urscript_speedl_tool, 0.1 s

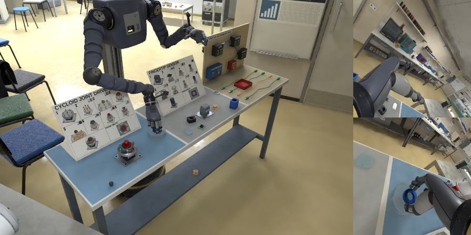R -105 914 1254, 0 100 0, 34 0 -94, 49, tips 15 16 124, 24 81 125, 6 80 125, -10 40 66, -21 39 59. L 114 498 1579, -29 7 -95, -95 6 29, 96, tips 15 12 123, 21 -106 124, 4 -106 125, -13 -107 122, -28 -104 102. Base. Camera 963, 1 56 83, 100 -1 0

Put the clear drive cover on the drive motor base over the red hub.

speedl(in_tool([0.000, 0.000, 0.000, 0.00, 0.00, 0.00]), a=5) # right
rq_move(178) # right
set_thumb([0.000, 0.009, -0.010]) # right
set_index([0.001, 0.045, -0.010]) # right
set_middle([0.000, 0.038, -0.010]) # right
set_ring([0.001, 0.000, -0.023]) # right
set_little([-0.002, 0.000, -0.018]) # right
speedl(in_tool([0.000, 0.000, 0.000, 0.00, 0.00, 0.00]), a=5) # left
rq_move(0) # left
set_thumb([0.000, 0.000, 0.000]) # left
set_index([0.000, 0.000, 0.000]) # left
set_middle([0.000, 0.000, 0.000]) # left
set_ring([0.000, 0.000, 0.000]) # left
set_little([0.000, 0.000, 0.000]) # left
set_base([0.000, 0.000, 0.00])
